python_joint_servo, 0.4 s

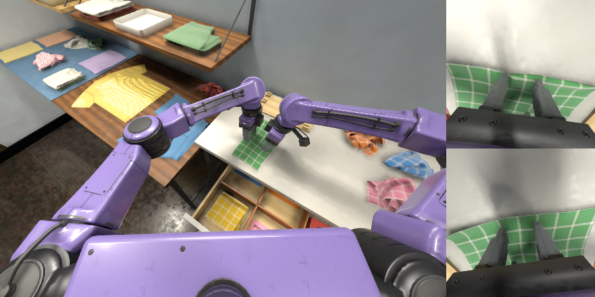R joints 114 58 60 120 -61 -81 27, 453 -199 137, 8 11 -99, -80 60 0, 46. L joints 84 -7 96 58 -57 -108 -28, 505 -129 138, -8 -11 -99, 80 -60 0, 43. Torso joints 690. Base. Camera 119 -2 649, 53 -2 -85, -3 -100 0
right.servo_j([1.995, 1.015, 1.045, 2.087, -1.062, -1.411, 0.473])
right.gripper.move(0.046)
left.servo_j([1.464, -0.116, 1.669, 1.021, -0.998, -1.878, -0.484])
left.gripper.move(0.043)
torso.move(0.690)
base.move(0.000, 0.000, 0.000)

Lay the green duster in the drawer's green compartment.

right.servo_j([1.984, 1.013, 1.040, 2.082, -1.077, -1.396, 0.466])
right.gripper.move(0.043)
left.servo_j([1.457, -0.119, 1.663, 1.015, -1.006, -1.867, -0.493])
